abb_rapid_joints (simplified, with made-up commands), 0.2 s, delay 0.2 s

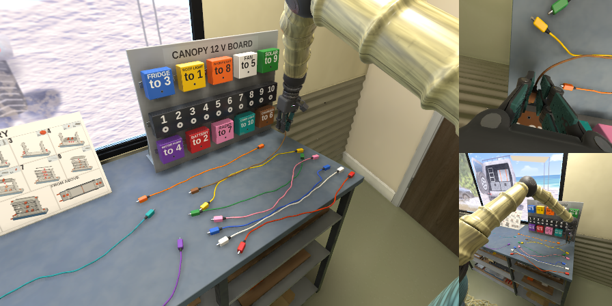R joints 116 9 -40 78 51 -45 -52, 807 -645 942, 15 -3 -99, 19 98 0, 14. Torso joints 706. Camera 231 162 1439, 64 -54 -55, -66 -75 -3
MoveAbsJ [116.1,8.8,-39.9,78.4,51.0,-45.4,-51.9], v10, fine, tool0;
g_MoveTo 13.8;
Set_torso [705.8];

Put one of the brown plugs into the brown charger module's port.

MoveAbsJ [114.5,10.1,-39.4,74.0,50.0,-46.6,-54.2], v100, fine, tool0;
g_MoveTo 0.0;
